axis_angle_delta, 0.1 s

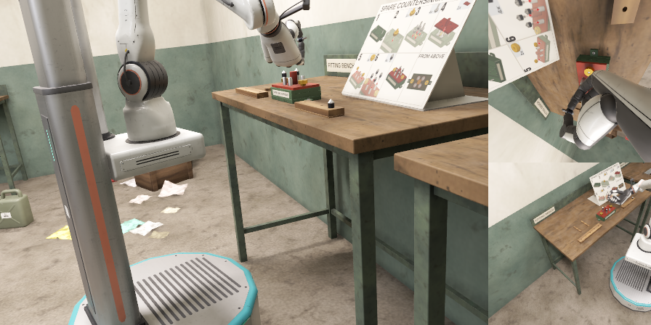R 519 -197 1049, 83 53 17, 16 6 -98, 2, tips 25 49 155, 26 82 157, 9 63 91, -14 59 82, -31 59 74. Base. Camera -375 -1227 1058, 50 82 -28, 83 -55 -11

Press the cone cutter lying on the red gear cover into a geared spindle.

position: -0.2 0.2 -0.2; rotation: 0.93 0.19 -0.31 9.0; gripper: 0.0; thumb: 0.0 0.3 -0.1; index: 0.1 -0.3 -0.1; middle: 0.0 0.0 0.1; ring: 0.0 0.0 0.0; little: 0.1 0.0 0.0
base: 0.0 0.0 0.0
